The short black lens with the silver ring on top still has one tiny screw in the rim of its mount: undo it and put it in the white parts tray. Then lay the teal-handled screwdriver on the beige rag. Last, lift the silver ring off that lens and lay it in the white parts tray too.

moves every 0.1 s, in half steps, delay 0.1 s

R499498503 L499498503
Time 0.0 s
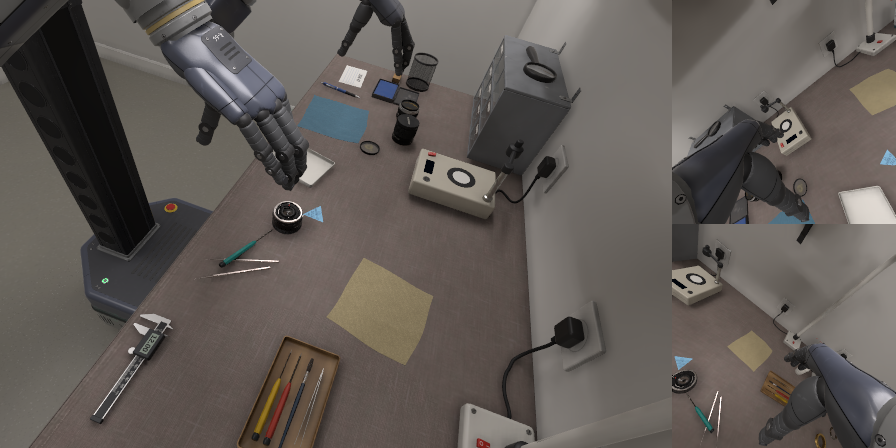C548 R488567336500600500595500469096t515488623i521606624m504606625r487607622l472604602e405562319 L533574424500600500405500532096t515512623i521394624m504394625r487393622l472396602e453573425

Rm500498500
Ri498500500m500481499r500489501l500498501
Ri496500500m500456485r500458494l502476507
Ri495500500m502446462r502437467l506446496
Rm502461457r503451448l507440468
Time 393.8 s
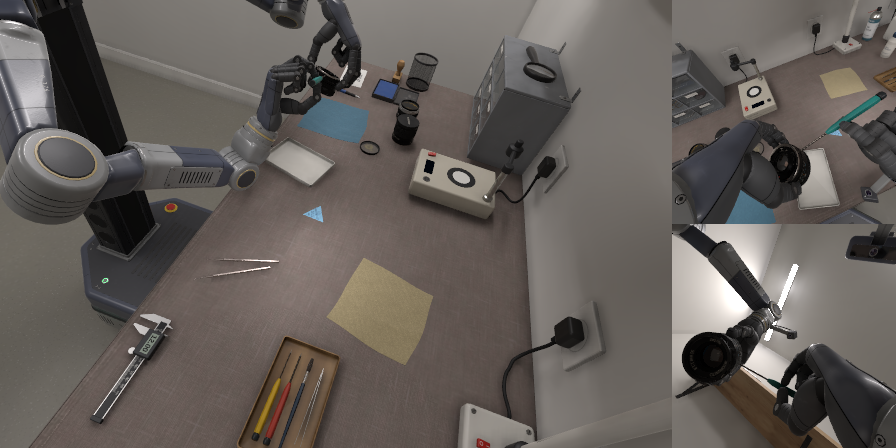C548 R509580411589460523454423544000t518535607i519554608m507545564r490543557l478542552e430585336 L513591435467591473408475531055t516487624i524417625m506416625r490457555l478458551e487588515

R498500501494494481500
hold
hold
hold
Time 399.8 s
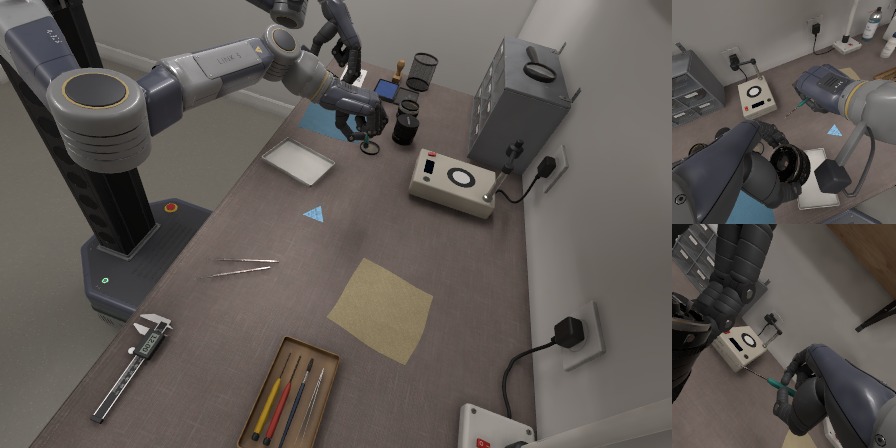C548 R537604400543589485590457502000t518536607i519554609m507545564r490543557l478542552e445568342 L513591435467591473408475531055t516487624i524417625m506416625r490457555l478458551e487588515

R460464497e486478482
R443450497
R433444499
R431444506
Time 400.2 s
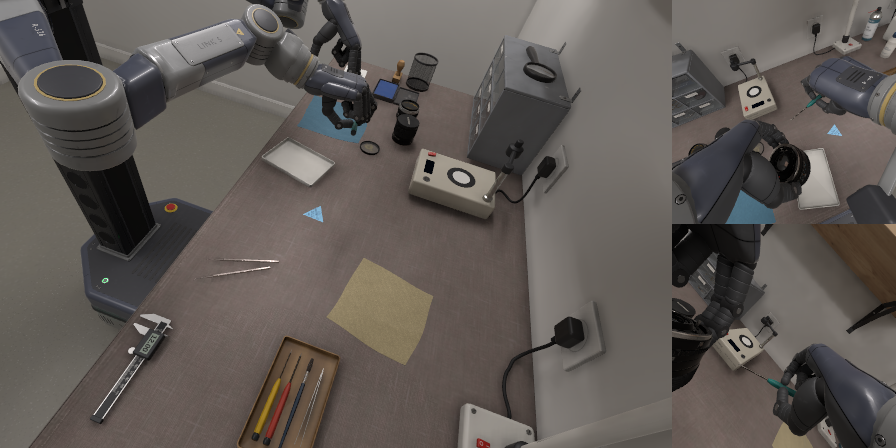C548 R526594400543589485590457502000t518536607i519554609m507545564r490543557l478542552e440563337 L513591435467591473408475531055t516487624i524417625m506416625r490457555l478458551e487588515

R434446513e493466492
R444454520
R454464525
R465474525t501504498i501495497
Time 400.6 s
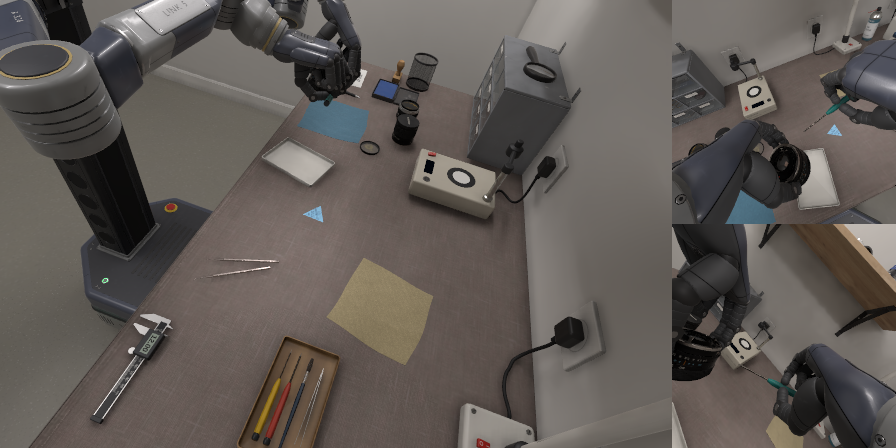C548 R514584404543589485590457502000t518536607i519554609m507545564r490543557l478542552e440557336 L513591435467591473408475531055t516487624i524417625m506416625r490457555l478458551e487588515

R475482523
R482490520
R487494516
R492498512
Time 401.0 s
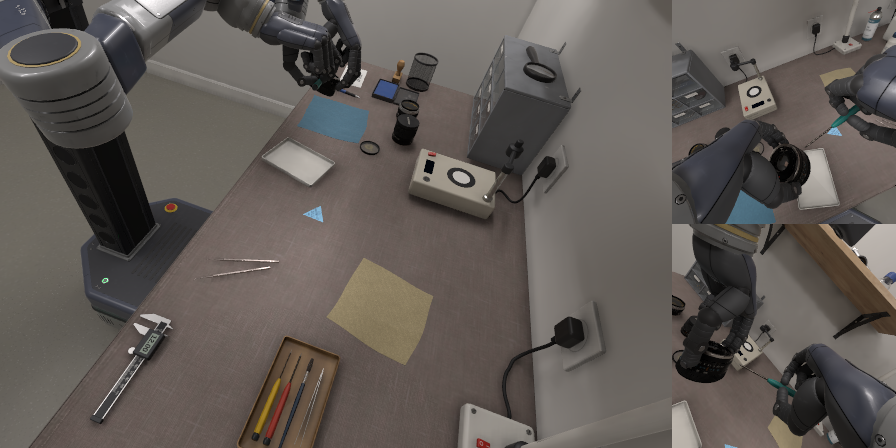C548 R510582408543589485590457502000t518536607i519554609m507545564r490543557l478542552e442555339 L513591435467591473408475531055t516487624i524417625m506416625r490457555l478458551e487588515

R497500510 Lt503458487i499520497m499521494
R500500506
R500500504
R497500503e501492502
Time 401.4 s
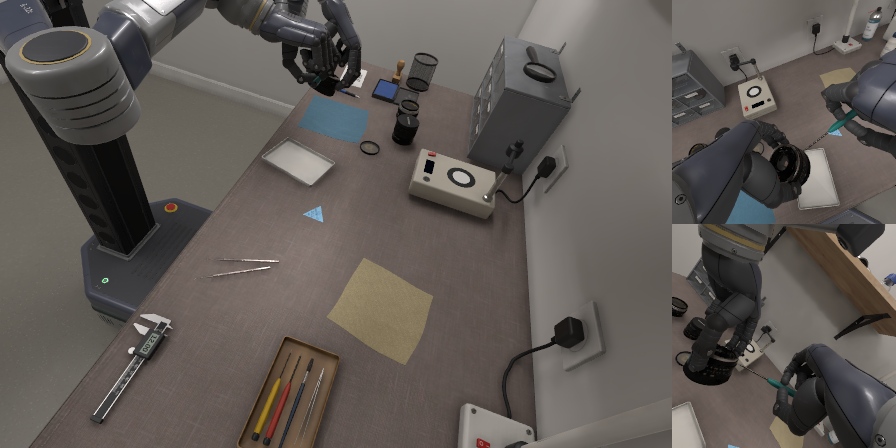C548 R510582409543589485590457502000t518536607i519554609m507545564r490543557l478542552e444556340 L513591435467591473408475531055t516487624i525417625m505416625r490457555l478458551e487588515

R497500503e503494501
hold
hold
hold
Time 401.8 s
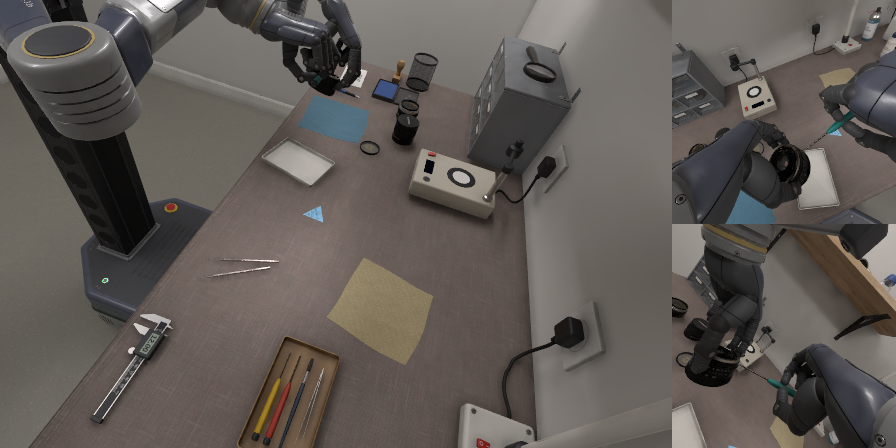C548 R510582410543589485590457502000t518536607i519554609m507545564r490543557l478542552e444555341 L513591435467591474408475531055t516487624i525417625m505416625r490457555l478458551e487588515

hold
hold
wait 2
R497500499499504498500
R499500496499506498500
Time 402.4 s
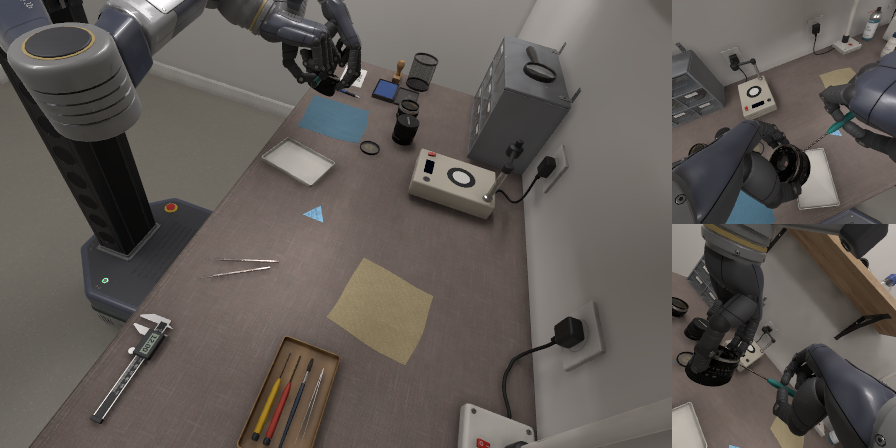C548 R510582410543589484590457501000t518536607i519554609m507545564r490543557l478542552e444555341 L513591435467591473408475531055t516487624i525417625m505416625r490457555l478458551e487587515

R499500498497506499500
R498500501497504499500
R496500501
R496500501
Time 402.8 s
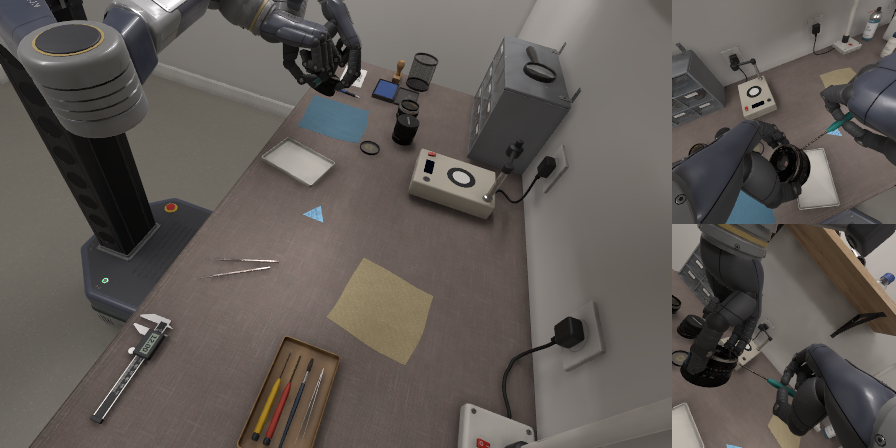C548 R510583409543589482590456499000t518536607i519554609m507545564r490543557l478542552e445554342 L513591435467591473408475531055t516487624i525417625m505416625r490457555l478458551e487587515

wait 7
Li497521497
R496498501
hold
hold
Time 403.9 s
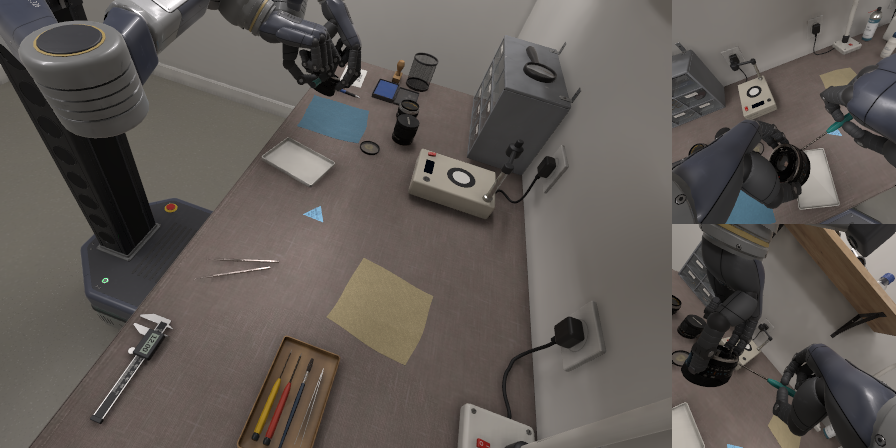C548 R510583410543589482590456499000t518536607i519554609m507545564r490543557l478542552e445555342 L513591435467591473408475531055t516487624i524417625m505417625r490457555l478458551e487587515

R498498501
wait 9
R498500501
hold
hold
R496498501
hold
hold
hold
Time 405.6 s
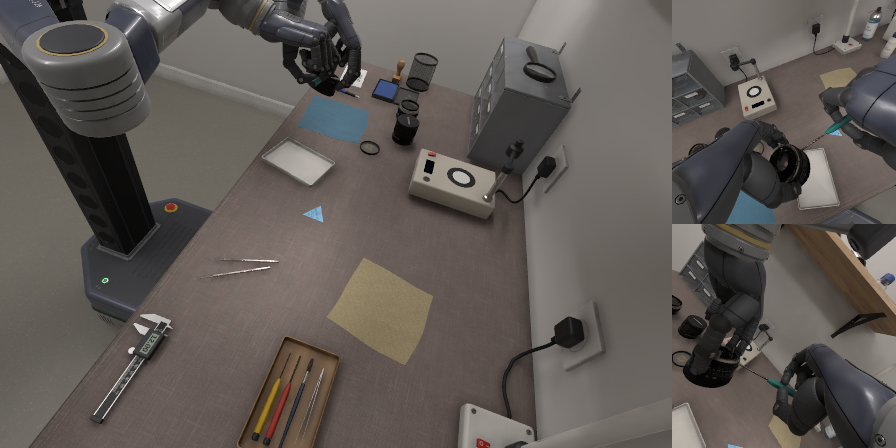C548 R510583410543589482590456499000t518536607i519554609m507545564r490543557l478542552e446555343 L513591435467591473408475531055t516487624i524417625m505417625r490457555l478458551e487587515

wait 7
Lt502458487m501521494
R497498499
hold
hold
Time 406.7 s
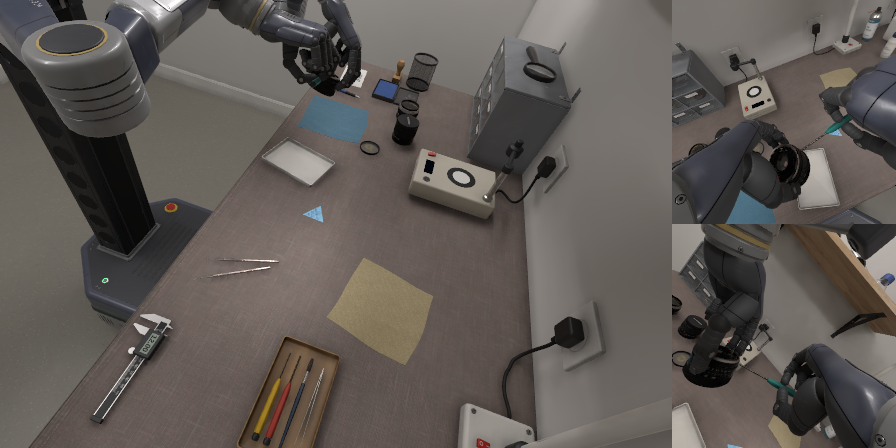C548 R510583410543589482590456499000t518536607i519554609m507545564r490543557l478542552e446555343 L513591435467591473408475531055t514486624i524417625m506416625r490457555l478458551e487587515

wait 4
R498500501
hold
hold
hold
Lt505458487i497521497
hold
hold
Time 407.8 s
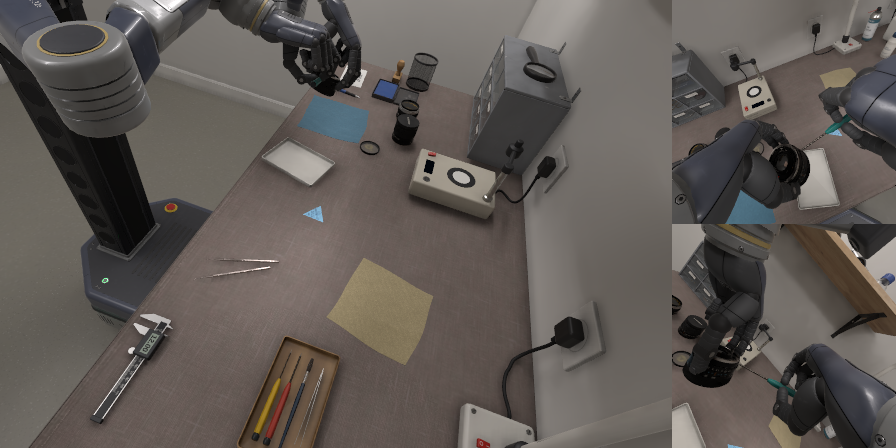C548 R510583410543589482590456499000t518536607i519554609m507545564r490543557l478542552e446555343 L513591435467591473408475531055t514486624i524417625m506416625r490457555l478458551e487587515

hold
hold
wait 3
R496500500496496484500
R496500500493490471500
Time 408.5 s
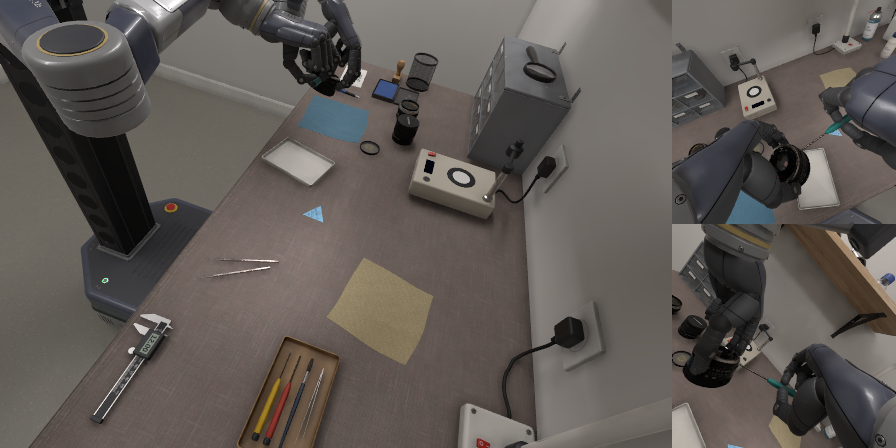C548 R510583410544588482589455499000t518536607i519554609m507545564r490543557l478542552e445555342 L513591435467591473408475531055t515487624i524417625m506416625r490457555l478458551e487587515

R494500500492486464500e481512480
R494500500492486464500
R496500500493488466500
R496500500493488466500
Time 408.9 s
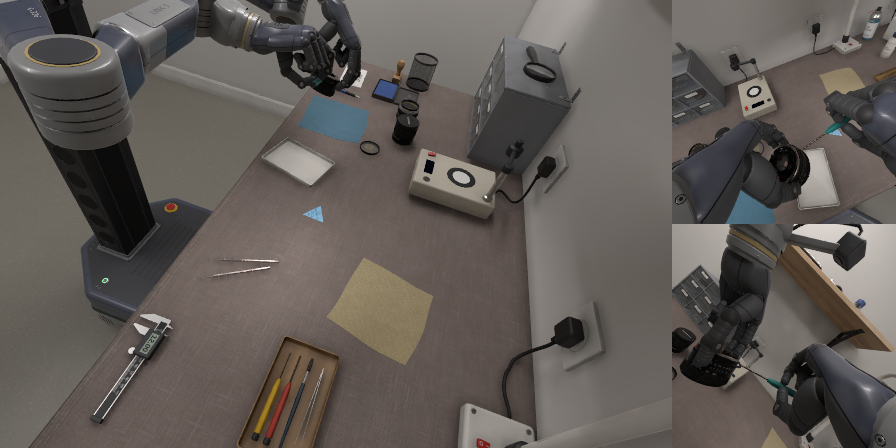C548 R510583410567572482574434511000t518536607i519554609m507545564r490543557l478542552e441559338 L513591435467591473408476531055t515487624i524417625m506416625r490457555l478458551e487588515

R494500500492486464500e479520485
R496500500492486464500
R496502500492488464500
R496502500492488464500e487518490
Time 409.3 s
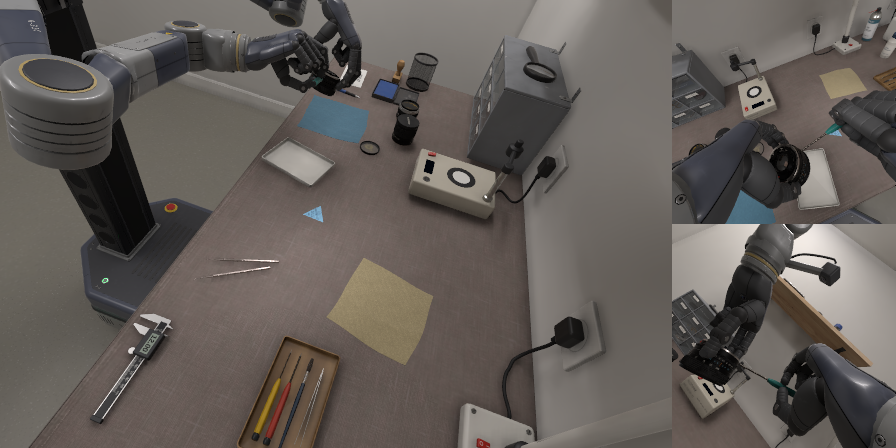C548 R510582410585551487553418521000t518536607i519554609m507545564r490543557l478542552e437564335 L513591435467591473408476531055t515487624i524417625m506416625r490457555l478458551e486587515

R496498500492486464500
R498498501490486465500
R496500501492488464500e497510499
R496500500492488464500
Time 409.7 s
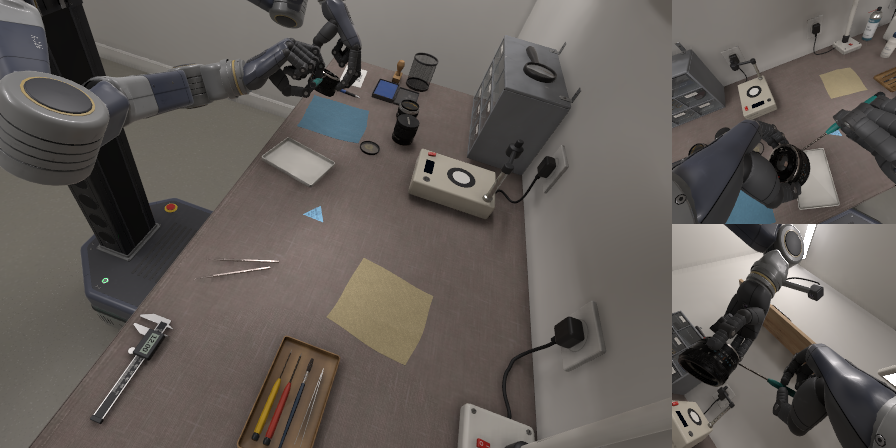C548 R510582410596526493527409531000t518535607i519554609m507545564r490543557l478542552e435566334 L513591435467591473408475531055t515486624i524417625m506416625r490457555l478458551e487587515

R496500501492486464500
R497500499492486464500
R497500499492486464500
R498500501490488465500
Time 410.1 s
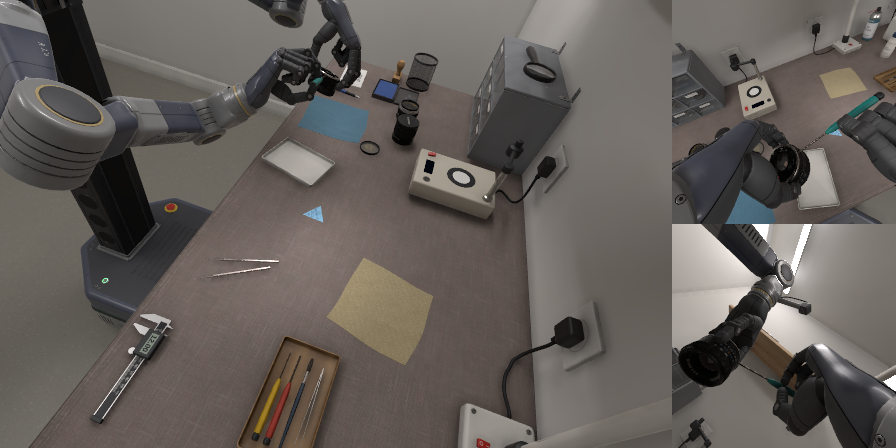C548 R510581411600499503498407537000t518535607i519554609m507545564r490543557l478542552e436569335 L513591435467591473408475531055t515487624i524417625m506416625r490457555l478458551e487587515

R496502501490488465500e520506518
R496502501492486464500e512518514
R498500501493486466500e503532512
R497500499493488466500e501538513
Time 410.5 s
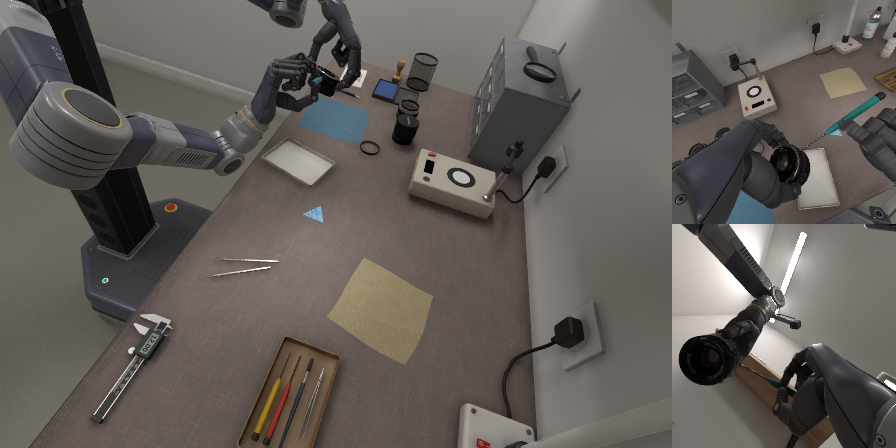C548 R510581411595473513470414541000t518535607i519554609m507545564r490543557l478542552e438573337 L513591435467591473408475531055t515487624i524417625m506416625r490457555l478458551e487587515

R497500499492488464500e504536516
R498500501491488467500e507532519
R500500500494492481500
hold
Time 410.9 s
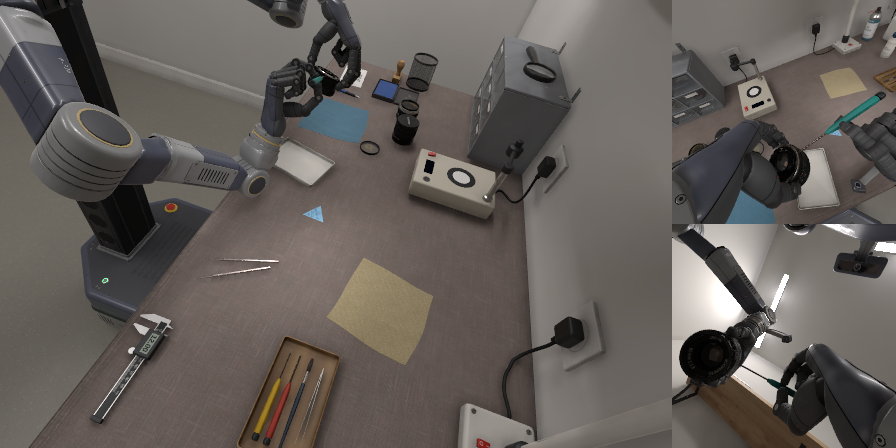C548 R509580411584452524446427542000t518535607i519554609m507545564r490543557l478542552e439579340 L513591435467591474408475531055t515487624i524417625m506416625r490457555l478458551e487588515

hold
hold
hold
hold
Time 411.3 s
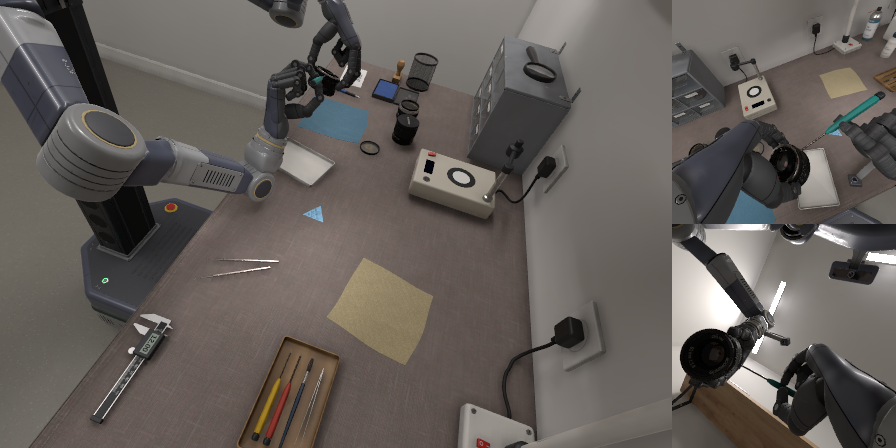C548 R509580411584451524446427542000t518535607i519554609m507545564r490543557l478542552e439579340 L513591435467591473408475531055t515487624i524417625m506416625r490457555l478458551e487588515

R497498499
hold
R497498497
R496496495
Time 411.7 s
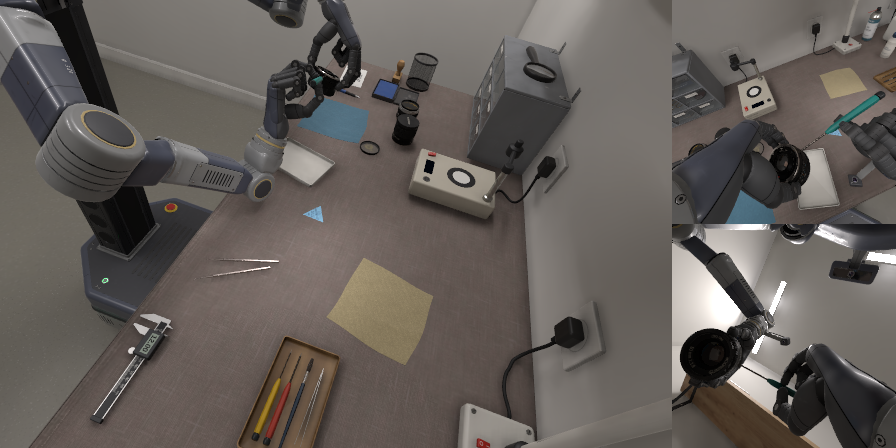C548 R509580411584452524446427542000t518535607i519554609m507545564r490543557l478542552e439579340 L513591435467591473408475531055t515487624i524417625m506416625r490457555l478458551e487588515

hold
R497496497501502502500
R497496497505508517500
R497494497510514535500
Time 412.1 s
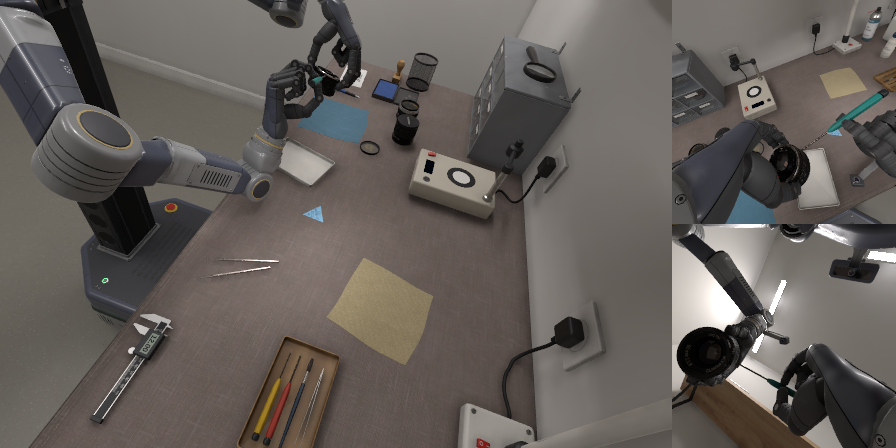C548 R509580410587456521451423542000t518535607i519554609m507545564r490543557l478542552e437578338 L513591435467591473408475531055t515487624i524417625m506416625r490457555l478458551e487588515

R495492498513520553500
R495492498516526567500
R496494500515526569500e446518472
R498494501516524567500e444552488
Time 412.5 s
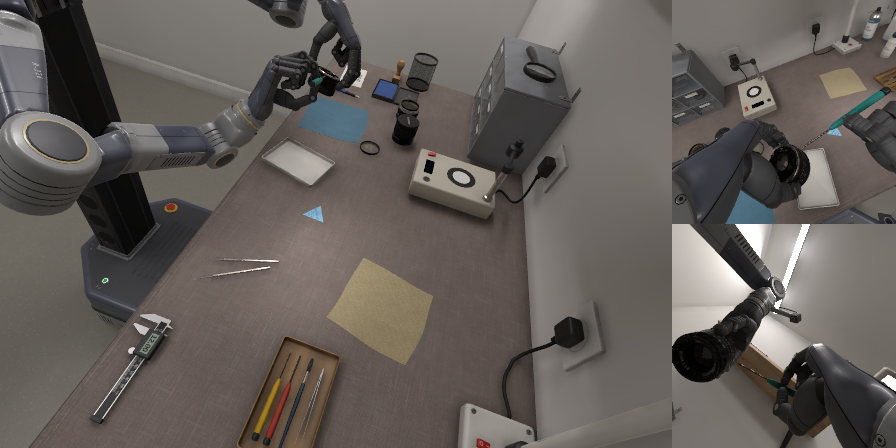C548 R510580409600499501499407537000t518535607i519554609m507545564r490543557l478542552e426579331 L513591435467591473408475531055t515487624i524417625m506416625r490457555l478458551e487588515

R498494501516522562500e452576509
R498492501515522559500e481572527
R501494502512522558500e516554541
R503498503513520559500e546536550
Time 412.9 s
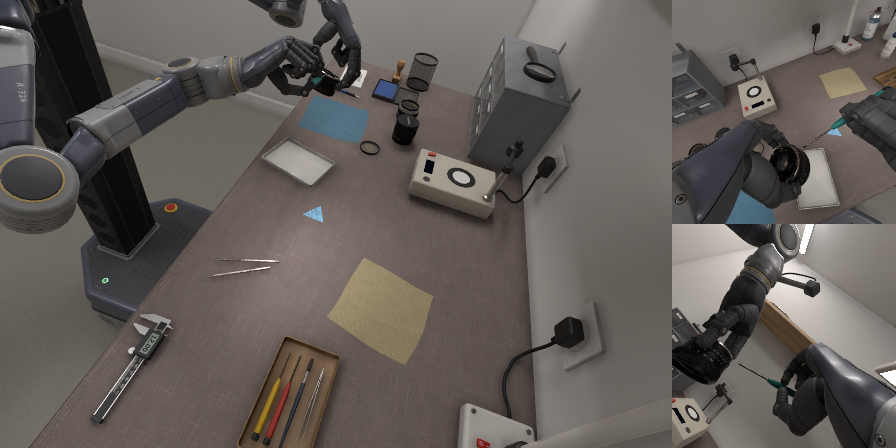C548 R510580408589544487546414523000t518535607i519554609m507545564r490543557l478542552e422593336 L513591434467591474408475531055t515487624i524417625m506416625r490457555l478458551e487587515

R504500500515522563500
R503502501515524569500
R501500502512522562500
R499498503511518549500
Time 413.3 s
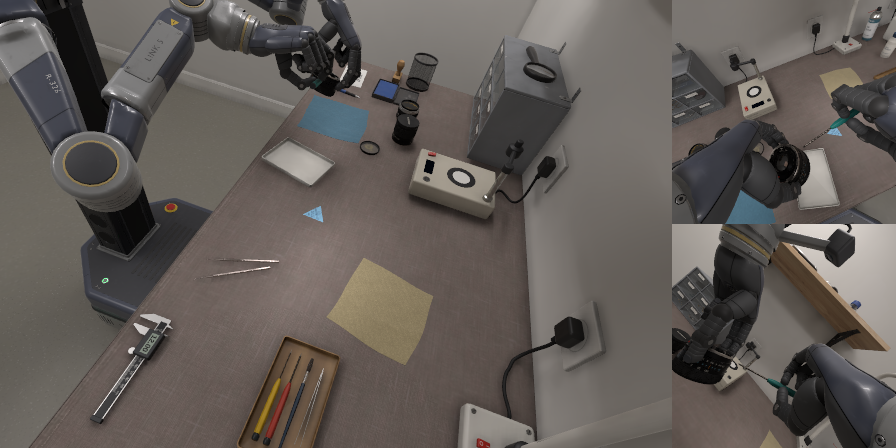C548 R510582408555581482583445505000t518535607i519554609m507545564r490543557l478542552e440589348 L513591435467591473408475531055t515487624i524417625m506416625r490457555l478458551e487587515

R497498503507512529500
hold
R498500501
R498500501500500500500
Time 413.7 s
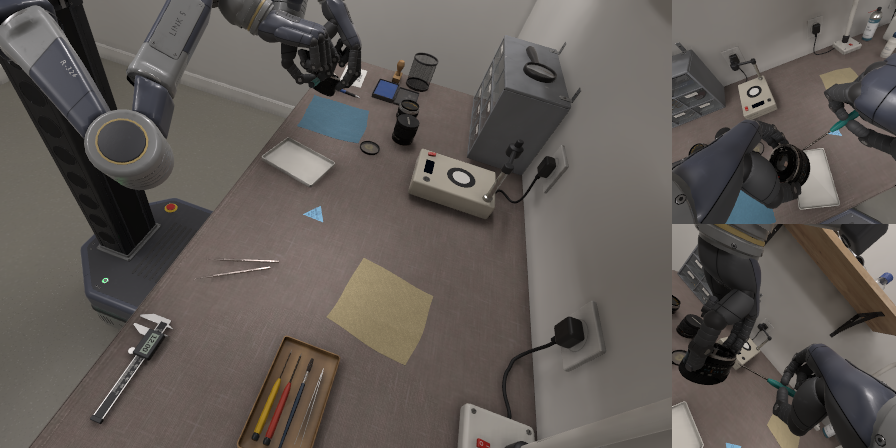C548 R509582409543588482590456499000t518535607i519554609m507545564r490543557l478542552e445586352 L513591435467591473408475531055t515487624i524417625m506416625r490457555l478458551e487587515

hold
hold
hold
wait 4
R498498501e501486491
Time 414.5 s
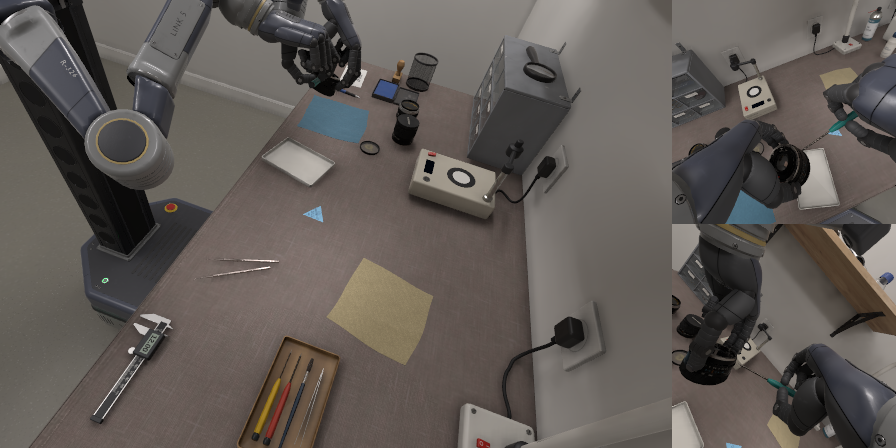C548 R509582409543589482590456499000t518535607i519554609m507545564r490543557l478542552e445586352 L513591435467591473408475531055t515487624i524417625m506416625r490457555l478458551e487587515

Re503464480
Re502450473
Re501440471
Re500436472
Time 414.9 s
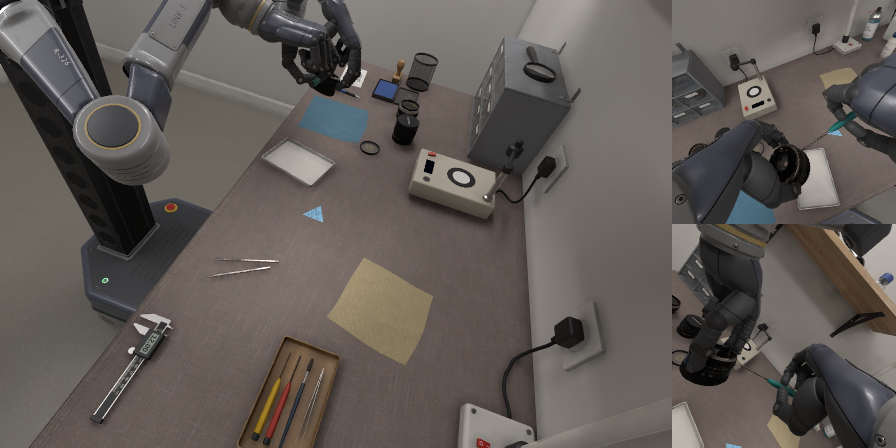C548 R509582409543588482590456499000t518535607i519554609m507545564r490543557l478542552e446576347 L513591435467591473408475531055t515487624i524417625m506416625r490457555l478458551e487587515

Re499436477
hold
hold
hold
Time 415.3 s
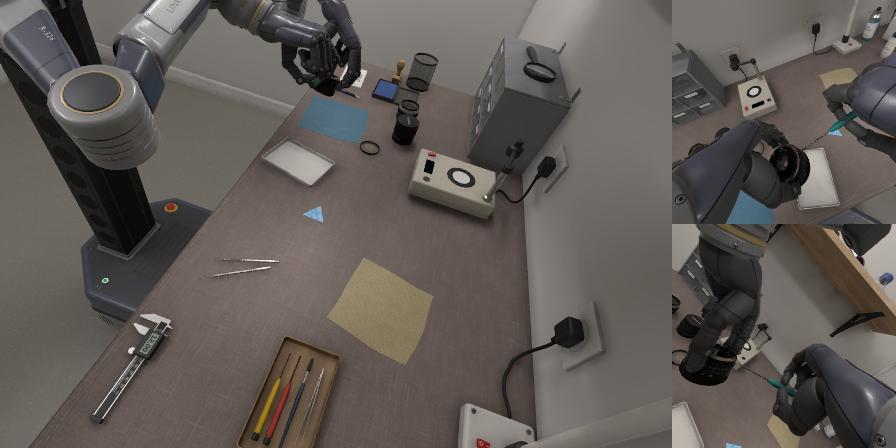C548 R509582409543589482590456499000t518535607i519554609m507545564r490543557l478542552e446568344 L513591435467591473408475531055t515487624i524417625m506416625r490457555l478458551e487588515

R498500501
R499500503
hold
R497500503
R497500503
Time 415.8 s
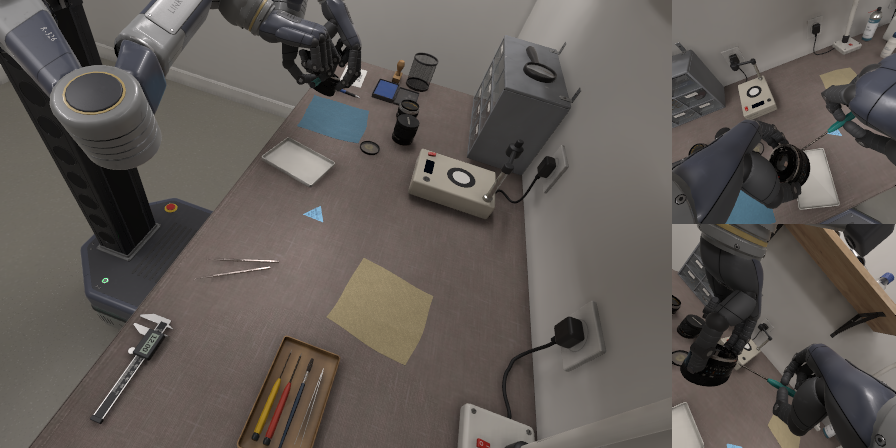C548 R510583409543589482590456499000t518535607i519554609m507545564r490543557l478542552e446568344 L513591435467591473408475531055t515487624i524417625m506416625r490457555l478458551e487588515

R497500503
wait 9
R498498501
hold
R498500501
R498500501
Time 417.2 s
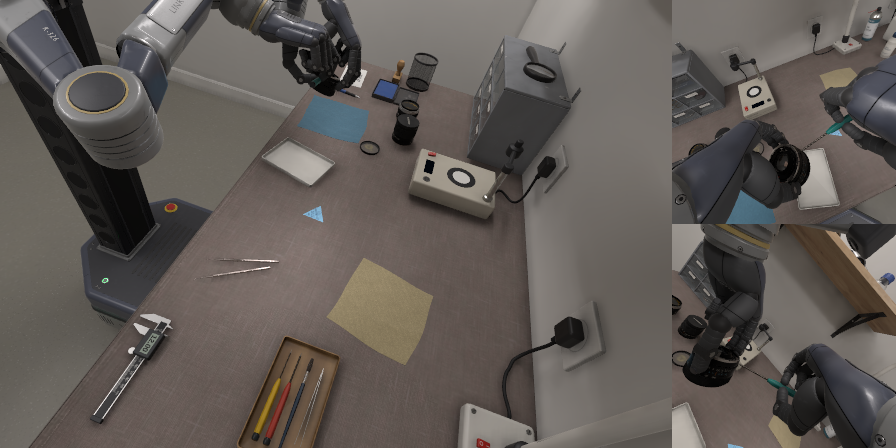C548 R510583410543589482590456499000t518535607i519554609m507545564r490543557l478542552e446568345 L513591435467591473408475531055t515487624i524417625m506416625r490457555l478458551e487588515

hold
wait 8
R496498500496494484500
R496500500493490471500e478510477
R494500500492488464500
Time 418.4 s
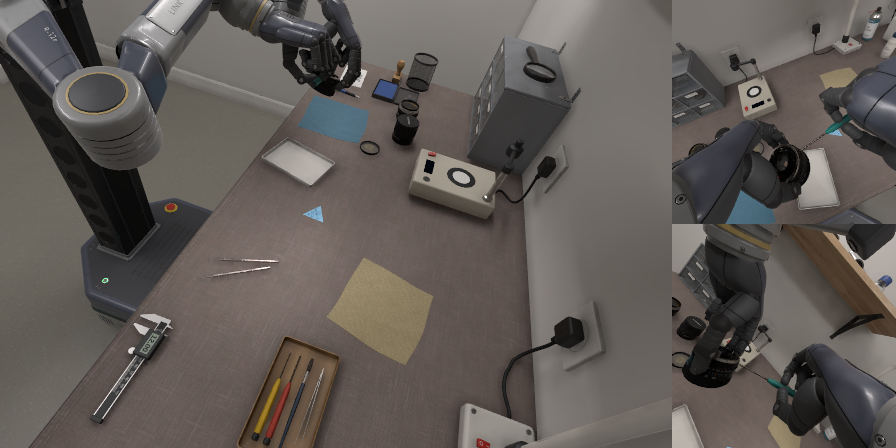C548 R510583410550585482586449502000t518535607i519554609m507545564r490543557l478542552e444569342 L513591435467591473408475531055t515487624i524417625m506416625r490457555l478458551e487588515

R494500500492486464500
R496500500492486464500
R496500500493488466500e469516476
R496500500493488466500
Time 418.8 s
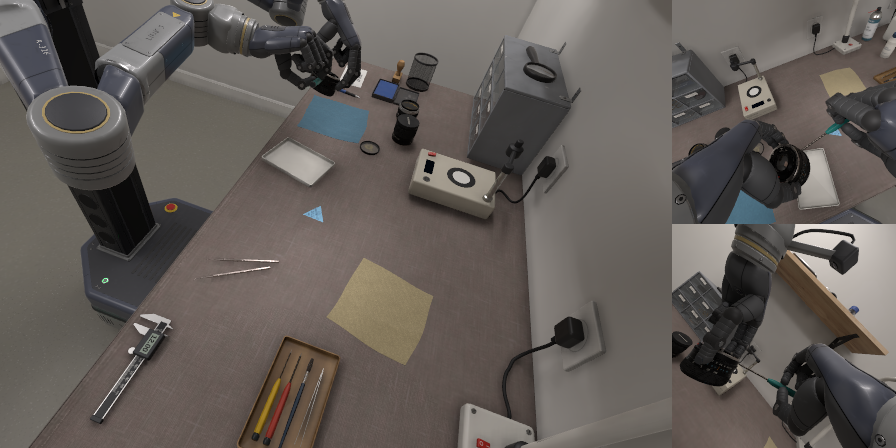C548 R510583410572567483569429514000t518535607i519554609m507545564r490543557l478542552e438573337 L513591435467591473408475531055t515487624i524417625m506416625r490457555l478458551e487587515

R496500500492486464500
R496500500492486464500e467520483
R496500500492488464500
R496500500492488464500
